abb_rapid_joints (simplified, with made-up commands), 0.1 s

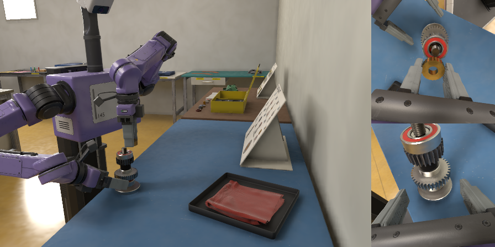R joints 138 111 26 127 -36 -70 123, 358 -222 52, 10 86 -50, 99 -11 0, 94. L joints 131 -14 67 78 -16 -87 132, 385 -160 171, 0 1 -100, -52 86 0, 39. Torso joints 707. Base. Camera 1025 -782 466, -55 79 -27, 83 56 -2
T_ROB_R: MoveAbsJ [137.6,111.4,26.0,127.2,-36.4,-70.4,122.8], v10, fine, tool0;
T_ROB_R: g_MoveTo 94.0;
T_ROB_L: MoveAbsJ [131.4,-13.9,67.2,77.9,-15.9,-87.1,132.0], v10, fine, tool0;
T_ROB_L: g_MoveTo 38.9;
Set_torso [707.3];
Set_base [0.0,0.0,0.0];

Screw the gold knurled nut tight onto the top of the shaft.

T_ROB_R: MoveAbsJ [141.1,108.0,18.3,127.1,-38.4,-63.6,119.5], v400, fine, tool0;
T_ROB_L: MoveAbsJ [132.5,-15.6,67.8,78.6,-15.4,-85.8,133.4], v80, fine, tool0;
T_ROB_L: g_MoveTo 0.0;
